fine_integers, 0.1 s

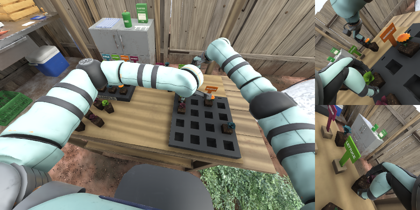R 723 -103 55, 0 0 -100, 91 41 0, 32, tips 13 17 104, 18 61 105, 3 62 105. L 493 -36 79, 0 0 -100, -100 2 0, 43, tips 13 -10 105, 18 -66 106, 4 -66 105. Base. Head 10 46. Camera 156 14 465, 56 12 -82, 17 -98 -3
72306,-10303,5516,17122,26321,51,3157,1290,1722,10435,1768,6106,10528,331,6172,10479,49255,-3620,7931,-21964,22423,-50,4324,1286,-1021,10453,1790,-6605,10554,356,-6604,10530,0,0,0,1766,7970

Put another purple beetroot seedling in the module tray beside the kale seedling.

72323,-10358,7104,17127,26322,57,1546,1331,2663,10248,1769,5515,10395,331,5795,10405,50826,-1480,10957,-21513,22856,-19,6445,1289,-66,10446,1789,-7768,10548,357,-7769,10525,12,-6,-1,1746,7956
